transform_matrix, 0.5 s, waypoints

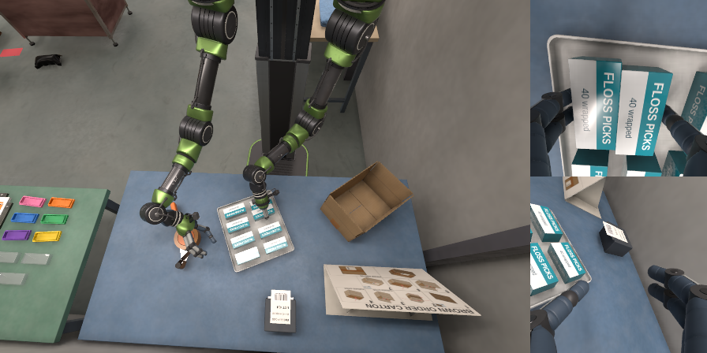R 750 -206 967, 55 76 -36, 70 -17 70, 68, tips 0 -44 146, 12 42 147, -12 42 147. L 524 -28 812, 0 0 -100, 89 46 0, 90, tips 0 53 146, 12 -54 147, -12 -53 147. Base. Camera 863 56 1910, -41 -8 -91, -12 99 -3
right matrix: -0.464 0.697 0.546 0.750 0.633 -0.170 0.755 -0.206 0.620 0.696 -0.362 0.967; gripper: 0.068; thumb: 0.000 -0.044 0.146; index: 0.012 0.042 0.147; middle: -0.012 0.042 0.147
left matrix: -0.455 0.890 0.004 0.524 0.890 0.455 -0.001 -0.028 -0.003 0.003 -1.000 0.812; gripper: 0.090; thumb: 0.000 0.053 0.146; index: 0.012 -0.054 0.147; middle: -0.012 -0.053 0.147
base: 0.000 0.000 0.000

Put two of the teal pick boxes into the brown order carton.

right matrix: -0.464 0.698 0.546 0.750 0.633 -0.170 0.755 -0.206 0.620 0.696 -0.363 0.967; gripper: 0.069; middle: -0.012 0.041 0.147
left matrix: -0.455 0.890 0.004 0.524 0.891 0.455 -0.001 -0.029 -0.003 0.003 -1.000 0.812; gripper: 0.070; thumb: 0.000 0.036 0.145; index: 0.012 -0.038 0.147; middle: -0.012 -0.039 0.147
